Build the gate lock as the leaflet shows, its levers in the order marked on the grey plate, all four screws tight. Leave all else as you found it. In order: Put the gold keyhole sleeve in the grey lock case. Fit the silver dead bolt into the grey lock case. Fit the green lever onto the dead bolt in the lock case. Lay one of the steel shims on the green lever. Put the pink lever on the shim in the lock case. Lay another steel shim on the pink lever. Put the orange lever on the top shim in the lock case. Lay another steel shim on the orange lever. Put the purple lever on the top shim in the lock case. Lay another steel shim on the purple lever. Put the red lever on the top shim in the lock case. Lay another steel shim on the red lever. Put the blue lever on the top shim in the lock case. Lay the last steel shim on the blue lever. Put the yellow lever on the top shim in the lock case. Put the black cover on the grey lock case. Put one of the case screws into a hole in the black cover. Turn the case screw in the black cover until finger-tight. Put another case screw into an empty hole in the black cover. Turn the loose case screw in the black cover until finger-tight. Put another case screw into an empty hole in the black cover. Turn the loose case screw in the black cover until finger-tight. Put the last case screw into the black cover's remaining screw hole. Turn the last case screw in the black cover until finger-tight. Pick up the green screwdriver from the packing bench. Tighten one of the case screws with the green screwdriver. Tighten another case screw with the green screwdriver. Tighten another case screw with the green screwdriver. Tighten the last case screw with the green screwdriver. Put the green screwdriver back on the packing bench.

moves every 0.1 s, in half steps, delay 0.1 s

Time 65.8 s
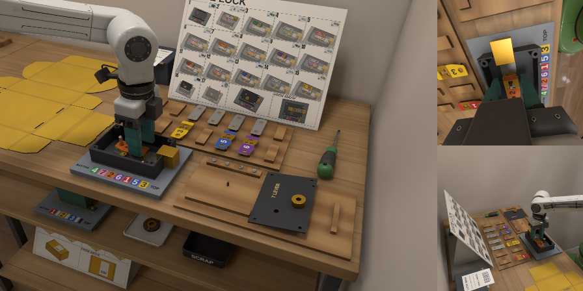C537 R463617410498600502466501406042e391533384

R538460566500444500500
R547486584501430497500
R551500591501422497500
R552500592502422499500e574520539
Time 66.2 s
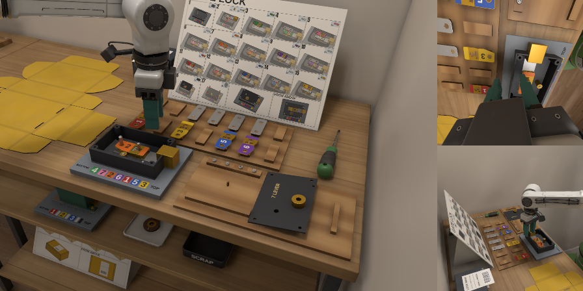C537 R471610423498600501502501400038e398535389

R552500592500422500500e577510542
R551500593502422499500e581506539
R551500593503422498500e584502537
R552502592503422498500e586496536
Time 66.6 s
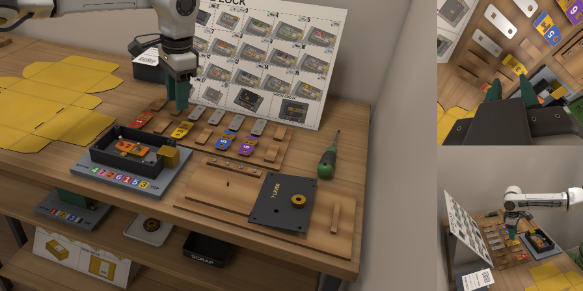C537 R483610444499600499562500421038e419538399

R549508587502428499500
R541516578502436499500
R526536550504458500500
R512552523504480500500
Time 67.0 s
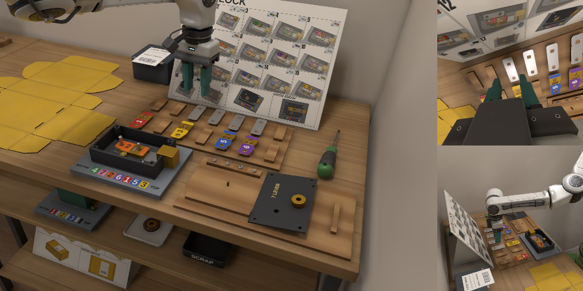C537 R491612460500600499590499457038e433537404

R503550508
R500536504
R498518501
R500506500
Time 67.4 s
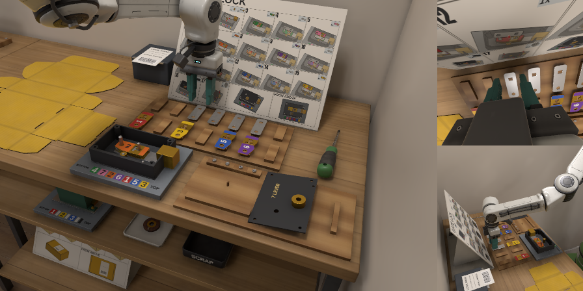C537 R493622463500600500594500465038e440540403

hold
R500500500
hold
R498504501
R500512500
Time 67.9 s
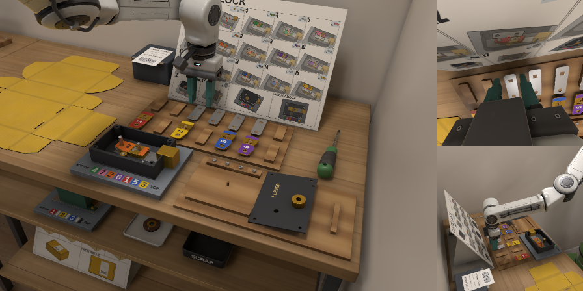C537 R493622463500600500594500465038e440540403

R499518498
R499518498
R500512500500500500462
hold
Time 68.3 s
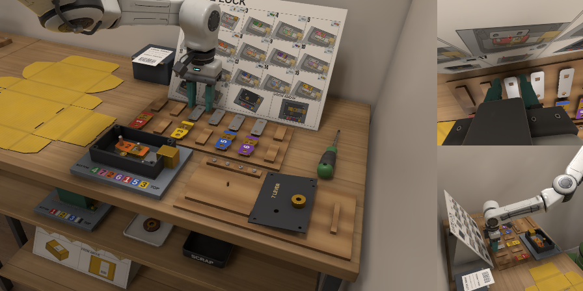C537 R493626463500600500594500465038e442541403

hold
hold
hold
hold
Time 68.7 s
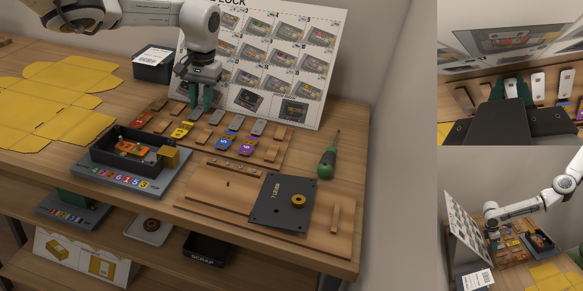C537 R493626463500600500594500465025e442541403

hold
hold
R500488500
R500466500
R496438493500506500500e463480509
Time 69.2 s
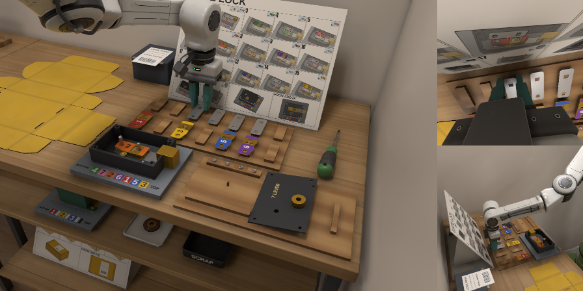C537 R493625463500600500594500465025e442541403

R487418480500518500500e440476506
R474428455498538501500e423486493
R458462425498562501500e409504474
R447490406497578499500e400510460
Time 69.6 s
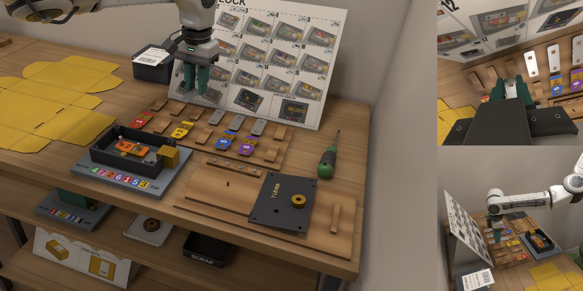C537 R488610454500600501581501441025e425538401

R442498399497586499500
R444500398498586501500
R444500398498586501500
R442500399498586501500e416482455
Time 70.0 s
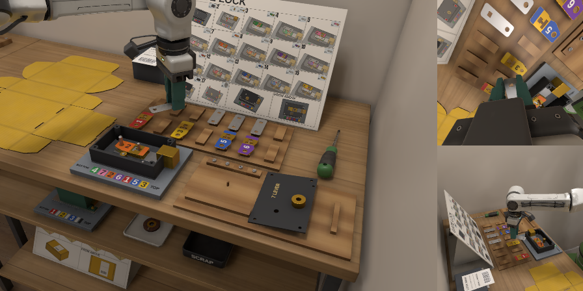C537 R478610436500600501539501408025e410539394

R442500399497586499500e418472459
R448502405497580499500e429470461
R456504417498570501500e442472467
R469512442498550501500
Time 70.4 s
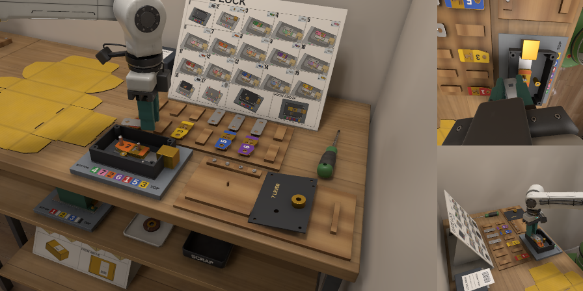C537 R466610416500600500481500402025e393535385

R481524469498526501500
R494524490
R498514497500502500500
hold
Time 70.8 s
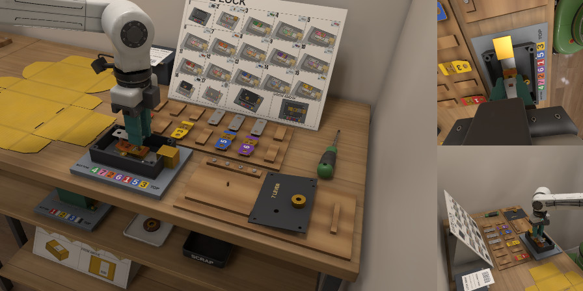C537 R463615410500600500464500407025e388533381

hold
hold
R503506501
R503512501499500503500
R502520499
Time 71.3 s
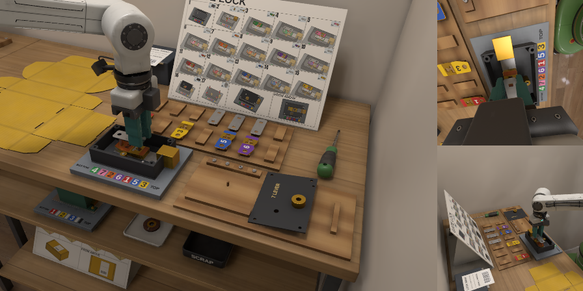C537 R463616410499600500464499407025e389534382

R502524499
R500524500
R500520500500500500515
R500510500
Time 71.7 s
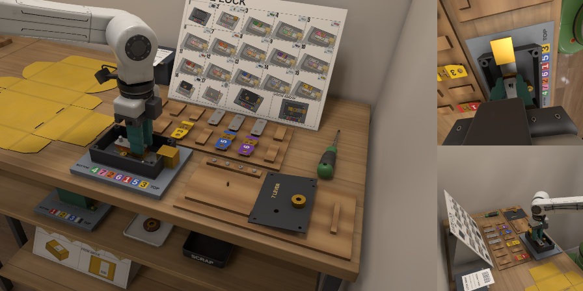C537 R463621410498600500464499407025e391536381

hold
hold
hold
hold
hold
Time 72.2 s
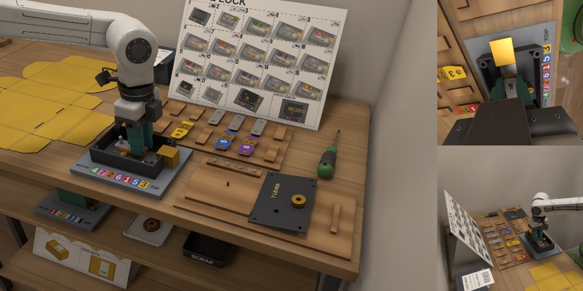C537 R463621410499600500464499407028e391537381

hold
hold
hold
R500480500
R504460500500498500503
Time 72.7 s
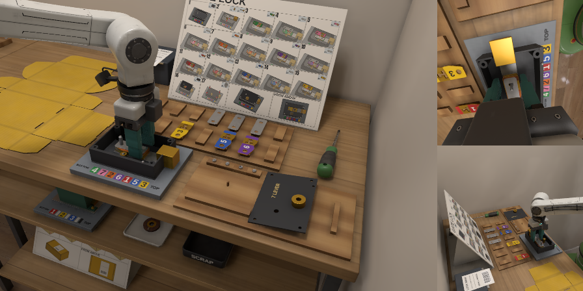C537 R463621410499600500464499407040e391537381

R528446507500480500500
R554448516500460500500
R580466523500442500500
R595488528502428499500
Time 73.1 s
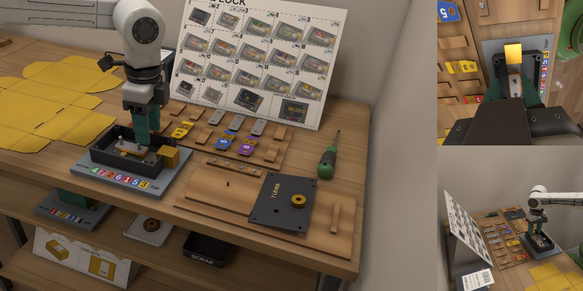C537 R469612412499600500478499403043e393536384

R603500530502422499500
R606500531500422500500e599540531
R604500532500422500500e601530530
R604500532502422499500e600524525
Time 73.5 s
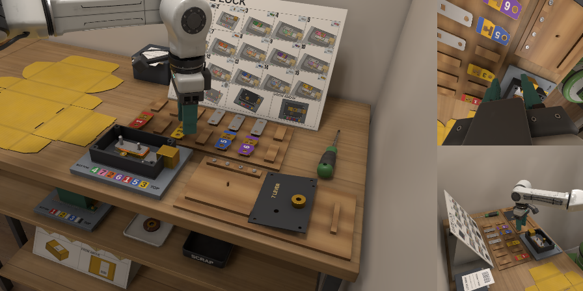C537 R493610419499600499538499408043e418546393

R603500530502422499500
R603500530502424499500
R595506528503428501500
R581518525503438501500
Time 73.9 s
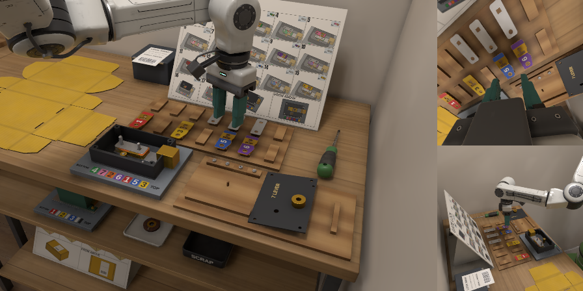C537 R512610425500600499578499437043e434549396

R553536517502460499500
R524552509502482499500
R506550506e511510491
R502536503e502504496
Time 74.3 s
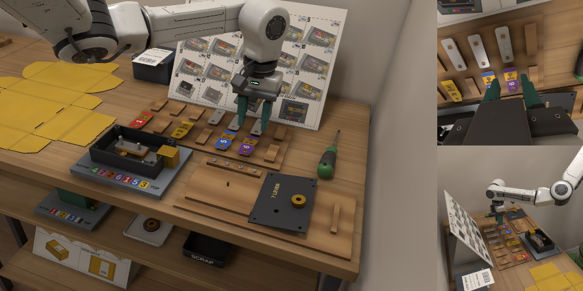C537 R524617428499600499593500464043e448551395

R498518501
hold
R500498500
hold
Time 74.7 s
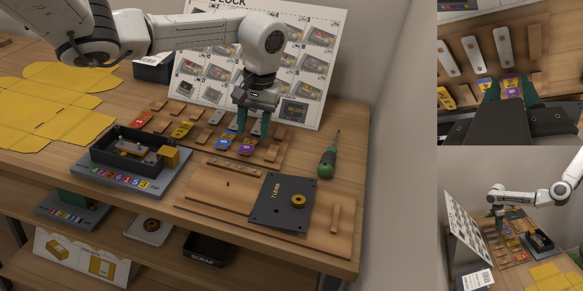C537 R524622428500600500593500464043e449552395

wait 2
R500508500
R500516500
R500520500
R498516501500498500460
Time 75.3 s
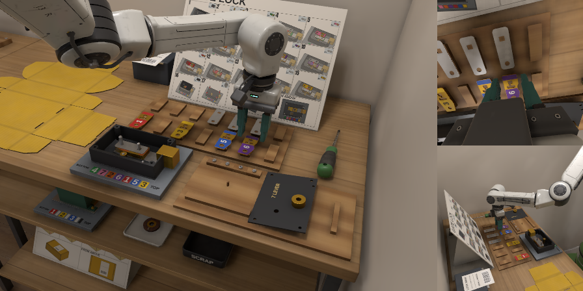C537 R524624428500600500593500464043e449553395

R498510501502498499460
R500502500502500499460
hold
R500498500500500500466
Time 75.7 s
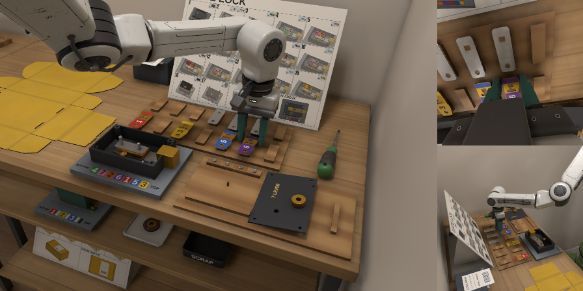C537 R524626428500600501594500465032e449553394

hold
R500496500
R500476500
R497452499500502500500
